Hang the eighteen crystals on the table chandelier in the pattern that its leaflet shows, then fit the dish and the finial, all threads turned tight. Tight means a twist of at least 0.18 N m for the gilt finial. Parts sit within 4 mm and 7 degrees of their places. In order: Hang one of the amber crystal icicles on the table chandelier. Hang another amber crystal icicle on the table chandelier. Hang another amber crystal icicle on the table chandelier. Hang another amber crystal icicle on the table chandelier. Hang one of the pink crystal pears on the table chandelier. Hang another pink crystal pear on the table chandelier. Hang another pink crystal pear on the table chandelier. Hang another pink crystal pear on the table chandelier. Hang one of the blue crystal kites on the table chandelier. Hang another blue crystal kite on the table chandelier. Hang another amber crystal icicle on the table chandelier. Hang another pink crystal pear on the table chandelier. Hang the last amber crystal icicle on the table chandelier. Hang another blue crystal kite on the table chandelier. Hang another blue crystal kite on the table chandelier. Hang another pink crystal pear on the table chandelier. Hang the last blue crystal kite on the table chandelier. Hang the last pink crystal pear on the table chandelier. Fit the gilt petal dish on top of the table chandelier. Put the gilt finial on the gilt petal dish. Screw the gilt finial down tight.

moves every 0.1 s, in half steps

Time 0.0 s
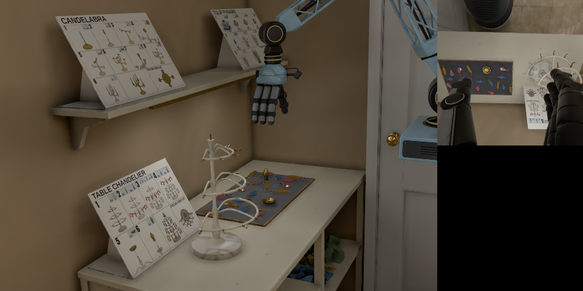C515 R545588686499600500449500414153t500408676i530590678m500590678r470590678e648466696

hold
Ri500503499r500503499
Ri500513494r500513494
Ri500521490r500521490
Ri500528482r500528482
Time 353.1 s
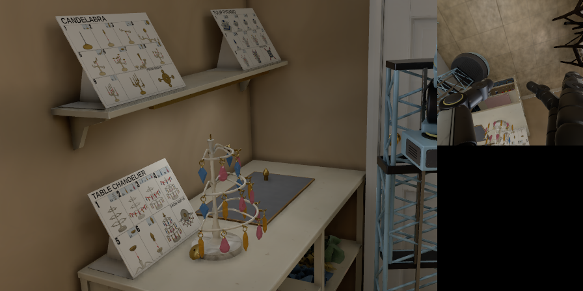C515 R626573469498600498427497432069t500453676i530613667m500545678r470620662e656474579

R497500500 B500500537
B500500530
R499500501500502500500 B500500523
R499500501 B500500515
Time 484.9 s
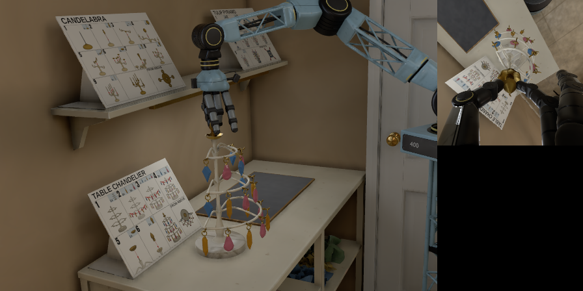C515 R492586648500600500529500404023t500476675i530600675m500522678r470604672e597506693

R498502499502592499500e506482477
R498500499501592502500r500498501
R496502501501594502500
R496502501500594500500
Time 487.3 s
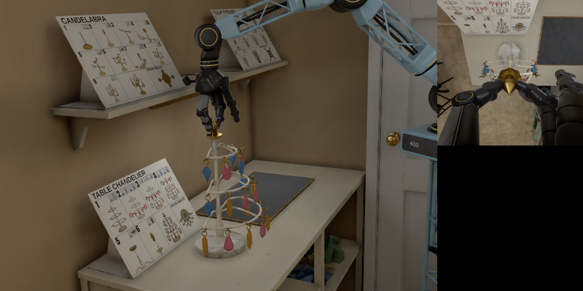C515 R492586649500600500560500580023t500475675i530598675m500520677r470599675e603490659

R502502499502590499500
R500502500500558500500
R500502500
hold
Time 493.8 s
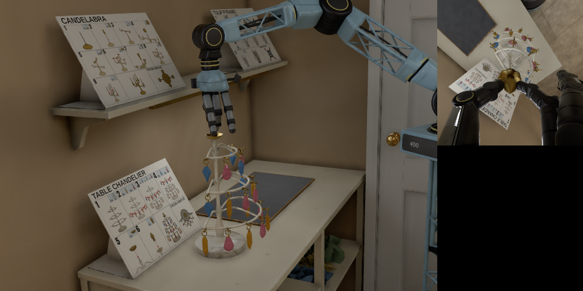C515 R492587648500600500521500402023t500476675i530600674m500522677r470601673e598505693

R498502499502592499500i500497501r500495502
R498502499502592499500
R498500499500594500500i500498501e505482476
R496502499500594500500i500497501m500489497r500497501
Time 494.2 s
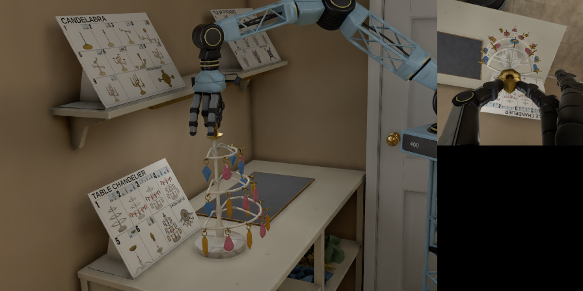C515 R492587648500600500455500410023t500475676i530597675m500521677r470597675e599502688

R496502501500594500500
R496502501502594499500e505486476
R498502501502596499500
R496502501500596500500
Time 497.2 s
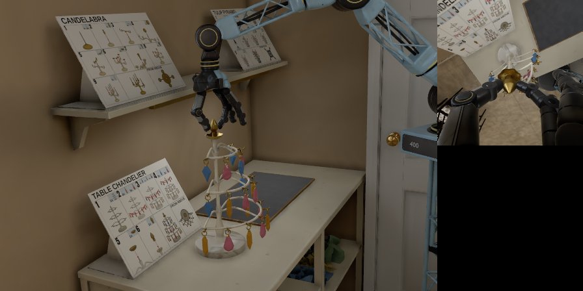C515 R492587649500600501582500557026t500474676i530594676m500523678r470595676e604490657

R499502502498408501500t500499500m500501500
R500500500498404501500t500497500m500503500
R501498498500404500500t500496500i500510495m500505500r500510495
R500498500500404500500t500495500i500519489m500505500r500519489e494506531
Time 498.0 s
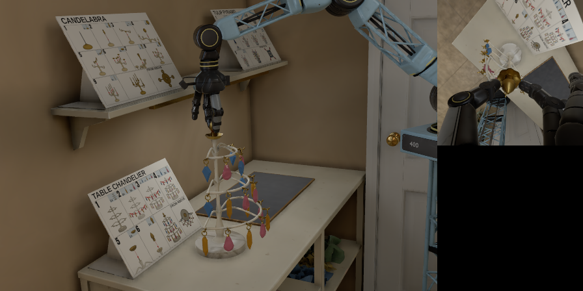C515 R491587649500600500462500592037t500468676i530619661m500528678r470620661e602492668

R499500498500406500500i500505496r500504496
R498500501498406501500r500502498
R499500498498406501500
R501500498500404500500
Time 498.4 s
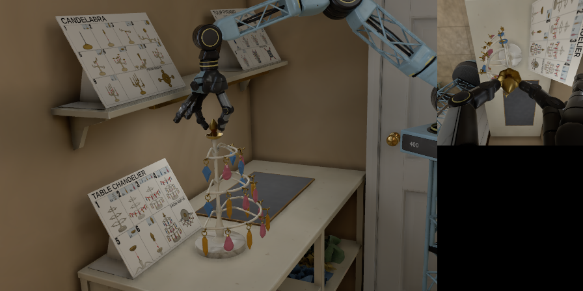C515 R491587649500600500412500548037t500468676i530624658m500528678r470624657e601494674

R502500499500404500500e493516531
R500500500500406500500
R500498500498406501500
R501500498498406501500
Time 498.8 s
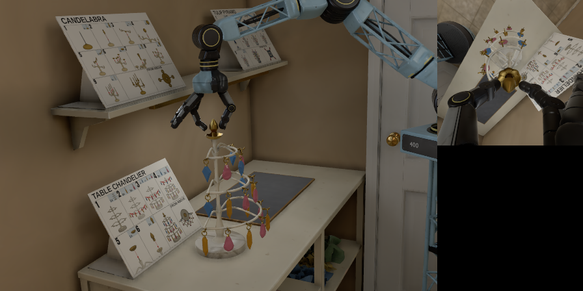C515 R491587648500600500402500481037t500468676i530624657m500528678r470625657e600497680

R502500499500406500500e492516529
R500500500500406500500
R500500500499406498500
R501500498499406498500
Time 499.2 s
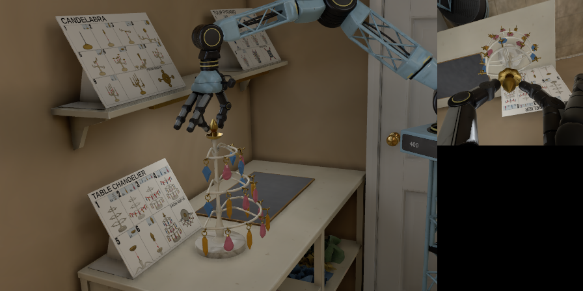C515 R491587648500600500435500424037t500468676i530624657m500528678r470625657e599500685

R502500499500406500500e494520529
R502500501498406501500
R502500501498406501500
R502500499500408500500
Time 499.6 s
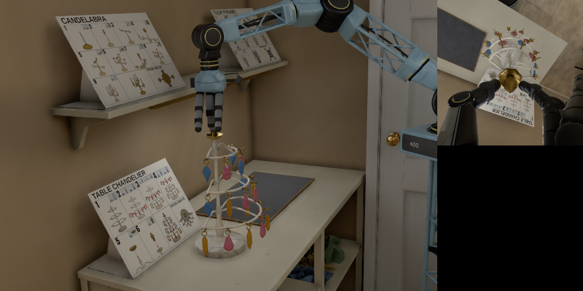C515 R492587648500600500497500400037t500468676i530624657m500528678r470625657e598504691

R501500498500408500500e493522525
R500500500500410500500
R501500504498410501500
R501500502498410501500e492524523
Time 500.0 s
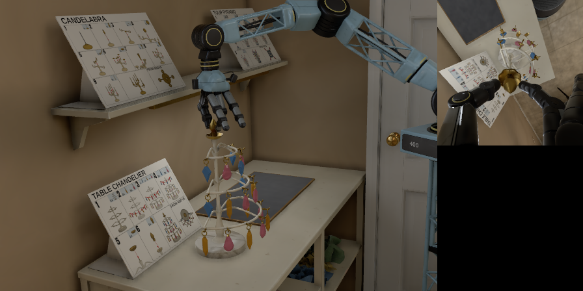C515 R492587649500600500559500419037t500468676i530624657m500528678r470625657e597508696

R502498499500410500500
R500502500500410500500
R500500500500408500500e492526521
R501500502500414500500
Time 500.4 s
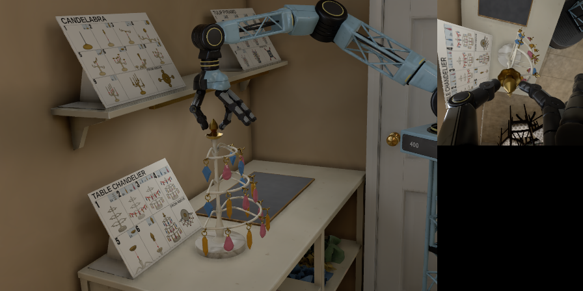C515 R492587648500600500596500472037t500468676i530624657m500528678r470625657e595513700

R501500502500446500500
R500500500500480500500
hold
hold
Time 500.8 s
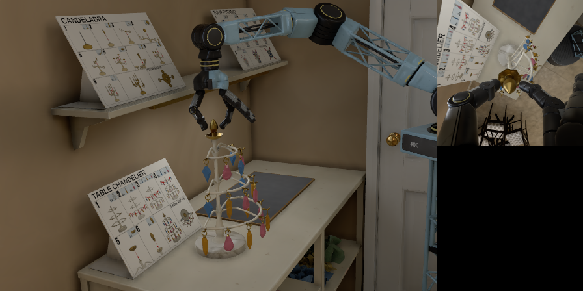C515 R492587649500600500600500496037t500468676i530624657m500528678r470625657e594515702

hold
hold
R501500498
R501500498
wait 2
Rt500504500m500498501
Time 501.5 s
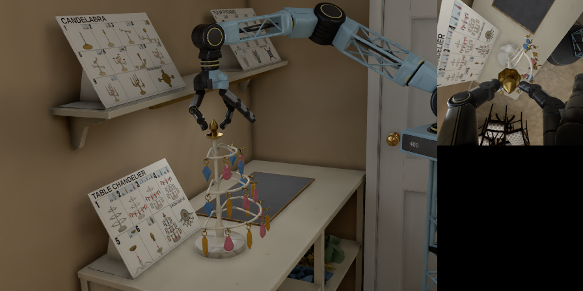C515 R492587649500600500600500496037t500468676i530624657m500528678r470625657e594515701

Rt500505500m500496501
Rt500505500m500496500
Rt500505500m500494500
Rt500505500m500494500
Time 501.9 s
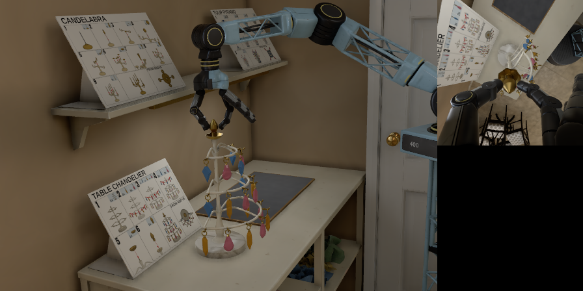C515 R492587649500600500600500496027t500473676i530624657m500523678r470625657e594515701

Rt500505500
Rt500501500m500499500
Rt500503499i500499501m500494498r500498502
R502500499500502500500t500506497i500493506m500490496r500493506
R502500499500508500500t500508497m500487495
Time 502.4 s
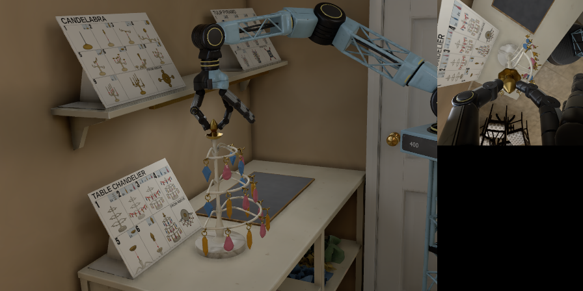C515 R492587649500600500600500495024t500475676i530621660m500521678r470621660e594514701

R499500498500536500500t500508497i500492506m500488496r500492506
R499500498500570500500t500509497i500492506r500492506e505484488
R499500498500588500500i500492506r500492506
R499500498500592500500i500492505m500488496r500492505
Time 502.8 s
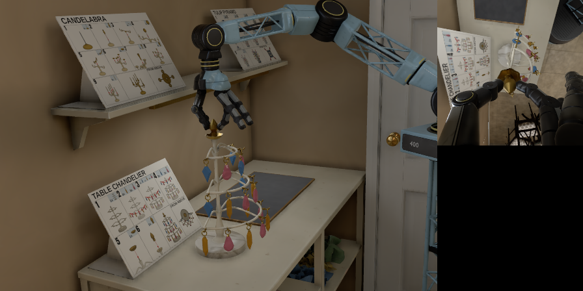C515 R492587648500600500586500448023t500475676i530612667m500521678r470612667e595512699

R499500498502592499500i500492505r500492505e506480479
R499500498502592499500i500492505r500492505
R499500498500590500500t500508498i500492505r500492505
R499500498500590500500i500492504r500492505
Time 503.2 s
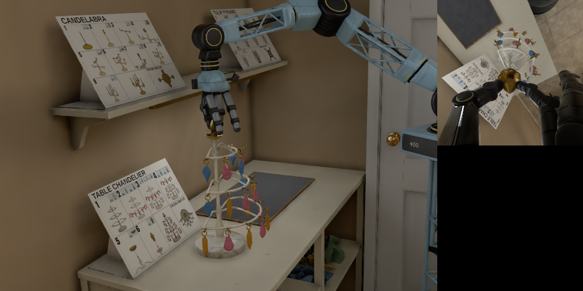C515 R492587648500600500536500407023t500475676i530602673m500521678r470603673e597507695

R499500498500592500500i500495502r500493504e506480477
R498500499502592499500i500497501
R498500499502592499500i500496502
R498500499500592500500e506484477
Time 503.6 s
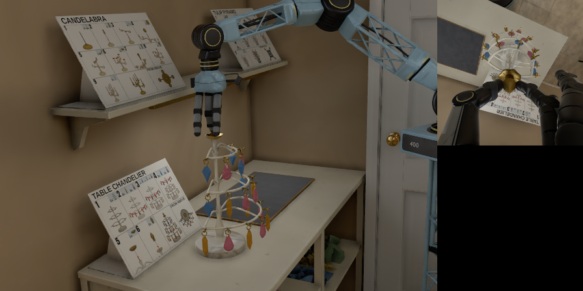C515 R492587648500600500471500404023t500475676i530597675m500520678r470598676e598503689

R498500499500592500500
R498500501500594500500
R498500501502594499500e505482476
R498500501502594499500
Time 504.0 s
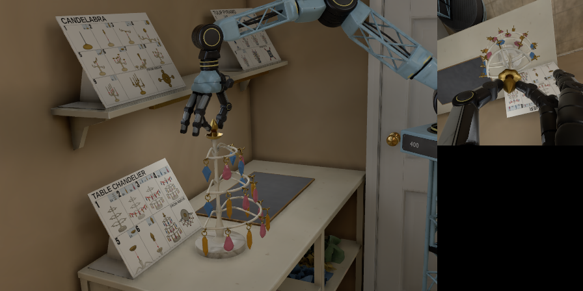C515 R491587648500600500418500443023t500475676i530595677m500520678r470597676e599499684

R498502501500596500500
R500500500500596500500e507486475
R500500500502596499500
R498502501502594499500
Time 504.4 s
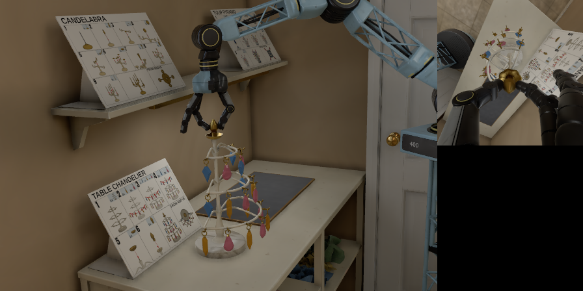C515 R491587648501600500400501508023t500475676i530595677m500520678r470597676e600496678

R500500500502594499500e505488474
R501500502500596500500
R501502502500596500500
R501502504502596499500
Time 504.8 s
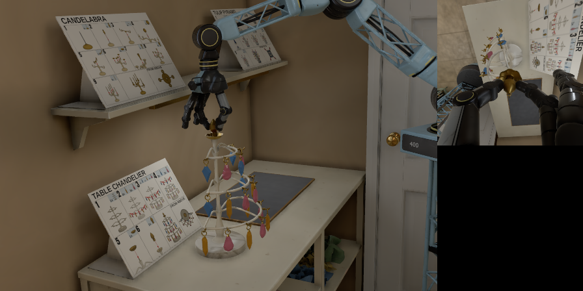C515 R491587648500600499427501569023t500475676i530595677m500521678r470597676e601494673

R502502501502596499500e505492474
R501502502502596499500
R502502501502596499500
R502502501502592499500
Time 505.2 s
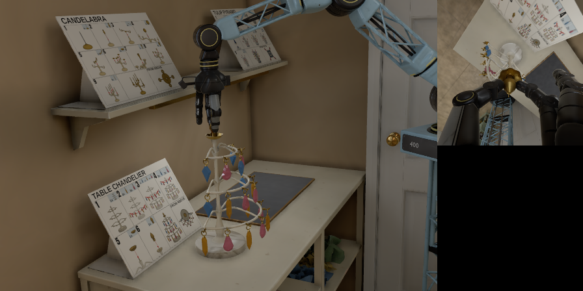C515 R491587649500600500487500599023t500475676i530595677m500521678r470597676e602492667

R500502500500560500500
R502502499500524500500
hold
hold
R502502499500500500500
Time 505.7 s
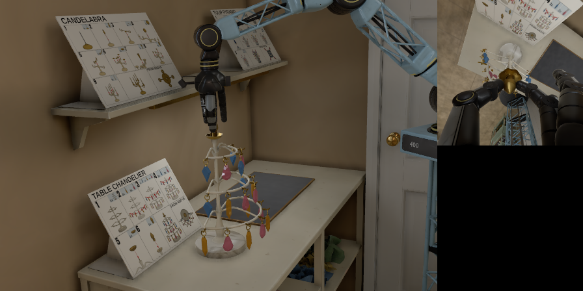C515 R491587649500600500506500600023t500475676i530595677m500521678r470597676e603491664

hold
hold
hold
hold
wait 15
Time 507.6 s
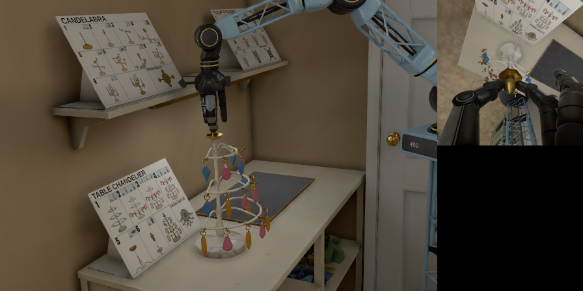C515 R491587649500600500507500600023t500475676i530595677m500521678r470597676e603491664

hold
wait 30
Rt500512496i500502499m500485495r500500499
Rt500520492i500505497m500473489r500502498
Rt500527488i500504498m500463481r500501499
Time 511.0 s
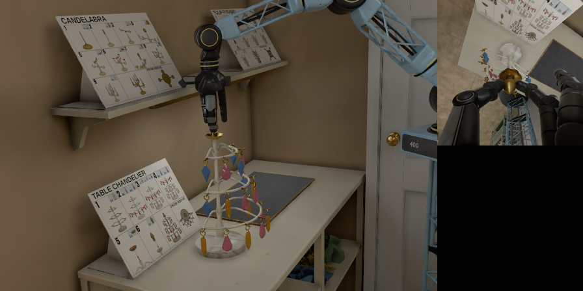C515 R491587649500600500507500600022t500476676i530597675m500521678r470598675e603491664

Ri500501499m500462481r500499500
R500502500i500498501r500498501
R500504500i500497501r500497501
R500506500r500498501e496502507
R500508500500504500500e498502507
R500508500500514500500
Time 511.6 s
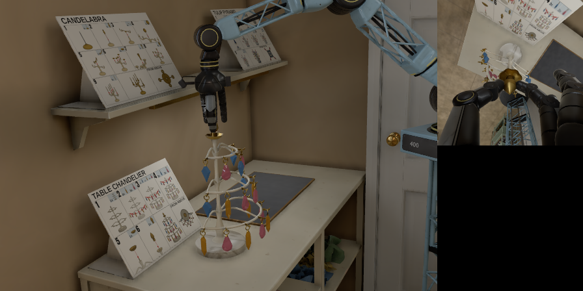C515 R491587649500600500507500600021t500477675i530595676m500520678r470595676e603491665

R500508500500526500500
R500508500499532498500
R500508500499534498500
R502508499500534500500
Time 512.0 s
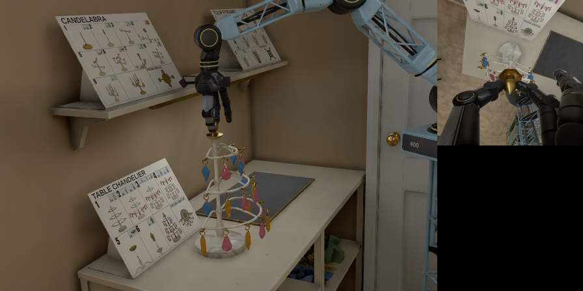C515 R491587649500600500527500596021t500477675i530595676m500521678r470595676e603491663

R502508499500534500500
R502508499500534500500
R500508500499534498500
R502508499500534500500
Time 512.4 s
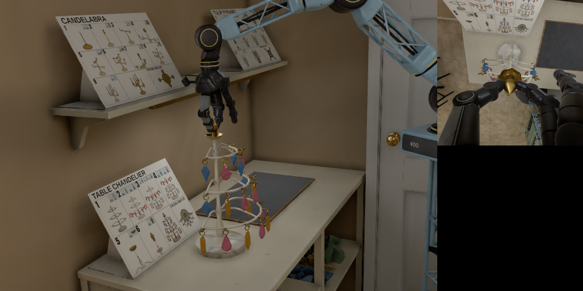C515 R492587649500600500548500588021t500477675i530595676m500521678r470595676e603490660

R502508499500534500500
R502508499500522500500
hold
R500508500500504500500
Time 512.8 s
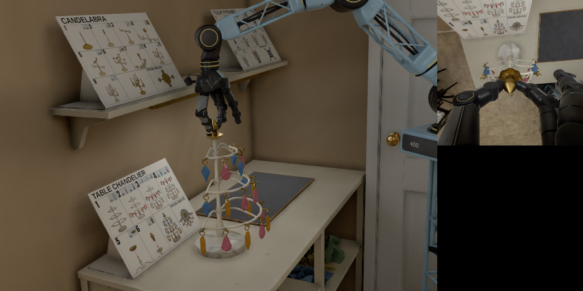C515 R492587649500600500560500580021t500477675i530595676m500521678r470595676e604490659

hold
hold
R500506500t500520492i500499501m500470487
R500504500499500498500t500507498i500499500m500489497
R500502500t500499500i500500499m500500501
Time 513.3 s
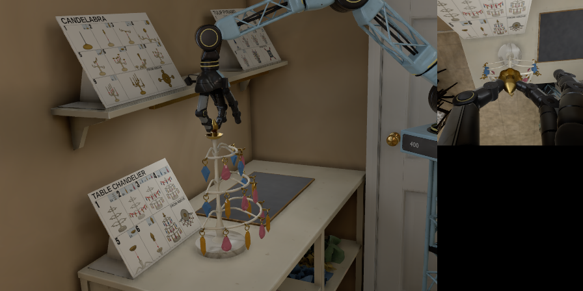C515 R492587649500600500560500580021t500476675i530595676m500521678r470595676e603490659

R500500500i500501500m500501500
R500496500t500499500i500501500
R500490500m500500499
R500484500t500497499m500502499e504496507
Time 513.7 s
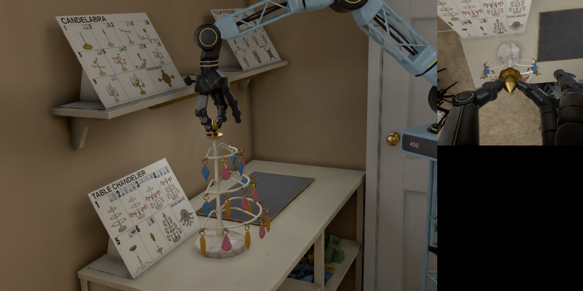C515 R492586649501600500561500580026t500474676i530596676m500523678r470595676e603490659

R500476500501502502500t500493500i500509495m500507500r500510495
R500464500t500489500i500519490m500511500r500517491
R502452499501500502500t500489500i500520488m500511500r500517491
R506450498505488509500t500493500i500518488m500507500r500516489
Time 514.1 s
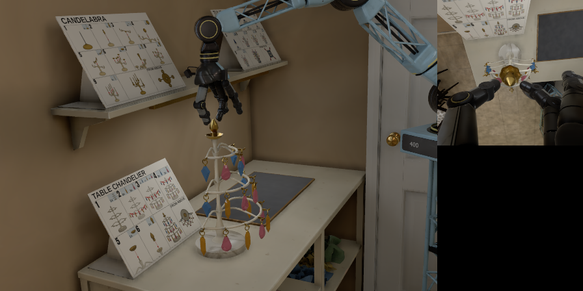C515 R492579649499600500561500579043t500466675i530613667m500532678r470609669e605488659

R512460499511476517500i500511491r500514489
R521474494517466528500i500511491r500511491
R526488490518460534500
R532498488518456539500i500503497r500504497
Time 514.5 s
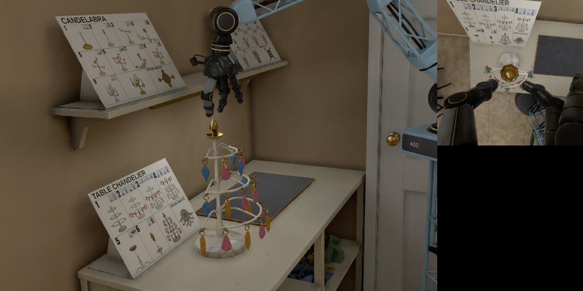C515 R495573648481598508542500591049t500463675i530624658m500535678r470623658e619477657

R534506488514456540500i500501499
R537510485510456541500
R539514482506458542500
R541520477504460543500
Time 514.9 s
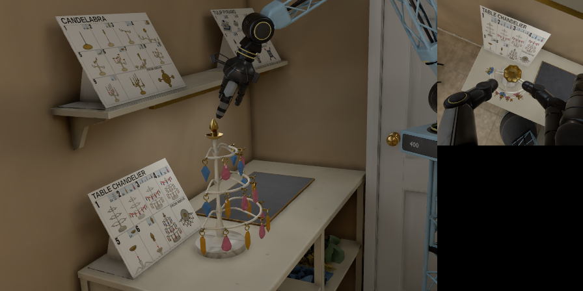C515 R501575645452588506512500599049t500463675i530625657m500535678r470625657e638466657

R542522473502466541500
R536520475501476531500
R527514479499488519500
R518512484497494511500
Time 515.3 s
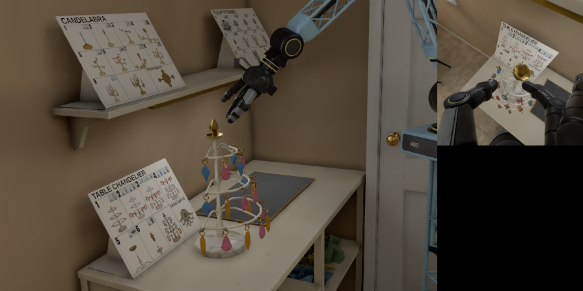C515 R508578639434575496494499600049t500463675i530625657m500535678r470625657e648462656

R518512484497496511500
R518512484499496511500
R518510482500498508500
R513508488499500504500
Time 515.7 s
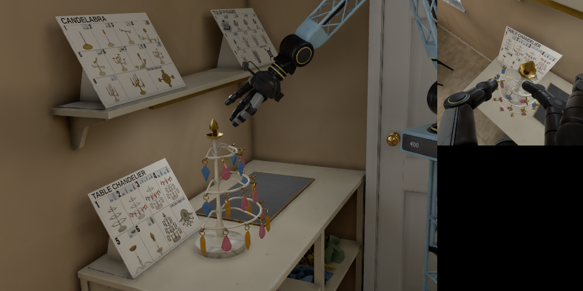C515 R511580636429570494491500600049t500463675i530625657m500535678r470625657e651461650

R510506491499502502500
R509506495
R511506488501502502500
R512506490501504502500
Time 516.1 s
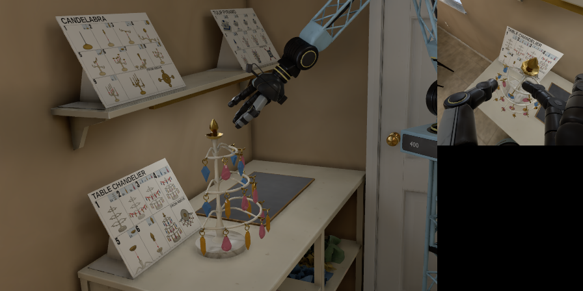C515 R513581634428569494492500600049t500463675i530625657m500535678r470625657e652461646

R512504490501506502500
R510504491501508502500
R510504491500508500500
R512506490502506499500
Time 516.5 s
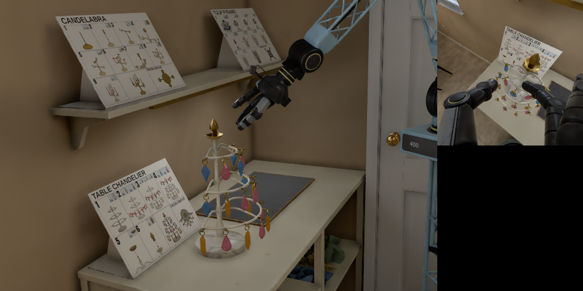C515 R515582632427569497496501600049t500463675i530625657m500535678r470625657e655461637

R512506492502508499500
R512506490501510498500
R513506488499512498500
R512506490501512498500
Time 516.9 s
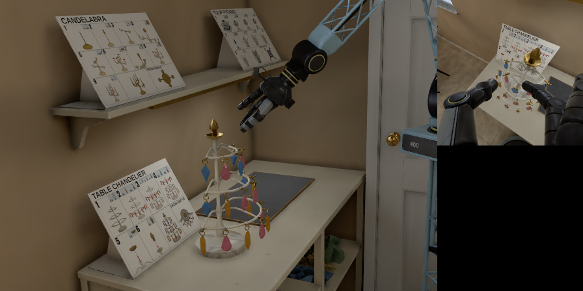C515 R518584630428569502503500600049t500463675i530625657m500535678r470625657e657462628

R514506490501512496500
R514506490501516496500
R519506492500520494500
R524508489500524492500
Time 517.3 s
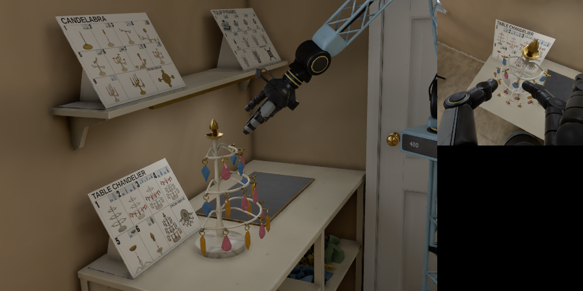C515 R521585628431572509514500599049t500463675i530625657m500535678r470625657e660464618

R526508488500526492500
R526510488499528490500
R537514491496538487500
R551518495494550481500
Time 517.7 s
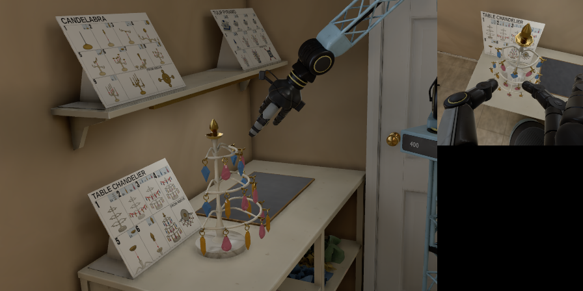C515 R528587627440577521534501594049t500463675i530625657m500535678r470625657e664468606

R556520498492550481500
R552520501493544483500
R538516508494530487500
R523510506498516492500
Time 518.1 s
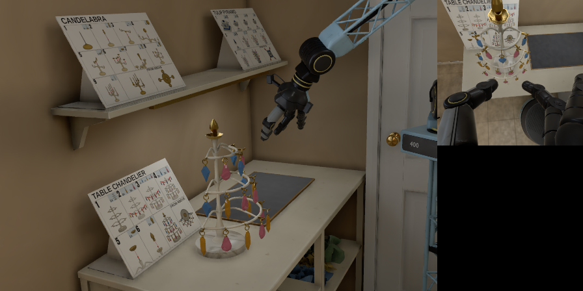C515 R538591627457584532561501580049t500463675i530625657m500535678r470625657e666471597

R509504503499506496500
R502502501
hold
hold
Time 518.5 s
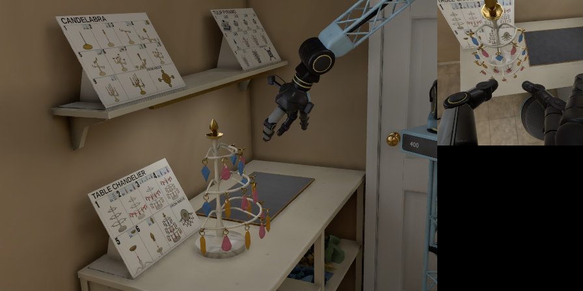C515 R539591627459585533563500578049t500463675i530625657m500535678r470625657e666471597

hold
hold
hold
hold
